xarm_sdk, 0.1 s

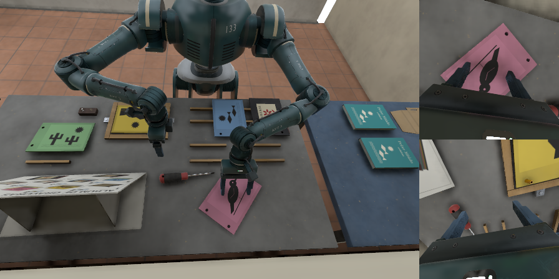R 423 -171 953, 0 -1 -100, -100 0 0, 100. L 591 92 899, 50 2 -87, 2 -100 -1, 80. Base. Camera 797 -51 1583, -52 7 -85, 2 100 7
right.set_servo_cartesian([423.1, -170.7, 952.6, -179.9, -0.5, -89.9])
right.set_gripper_position(773)
left.set_servo_cartesian([590.6, 92.0, 898.9, -179.5, -29.8, 0.7])
left.set_gripper_position(618)
base.move(0.0, 0.0, 0.0)

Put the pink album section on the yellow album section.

right.set_servo_cartesian([422.9, -170.7, 952.4, -179.9, -0.5, -89.9])
left.set_servo_cartesian([593.2, 93.7, 884.9, -179.5, -29.9, 0.7])
base.move(-0.1, -0.1, 0.0)
